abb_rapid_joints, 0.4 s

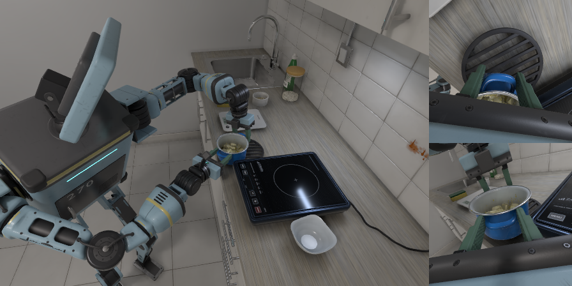R joints 91 -17 -85 74 -116 11 -2, 375 388 82, 1 99 -10, 100 -1 0, 53. L joints 120 98 -84 115 -92 91 106, 378 535 68, 15 5 -99, 99 -1 15, 52. Torso joints 403. Camera 778 -220 753, -45 62 -64, 81 59 0
T_ROB_R: MoveAbsJ [90.7,-17.1,-84.9,74.5,-115.5,11.1,-2.4], vmax, fine, tool0;
T_ROB_R: g_MoveTo 53.3;
T_ROB_L: MoveAbsJ [120.5,97.8,-84.3,114.7,-91.7,91.3,106.1], vmax, fine, tool0;
T_ROB_L: g_MoveTo 51.7;
Set_torso [403.0];

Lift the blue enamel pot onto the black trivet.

T_ROB_R: MoveAbsJ [90.3,-17.1,-84.5,74.8,-116.5,11.9,-2.2], vmax, fine, tool0;
T_ROB_R: g_MoveTo 82.3;
T_ROB_L: MoveAbsJ [120.5,97.6,-84.3,114.4,-91.7,91.7,105.9], vmax, fine, tool0;
T_ROB_L: g_MoveTo 42.1;
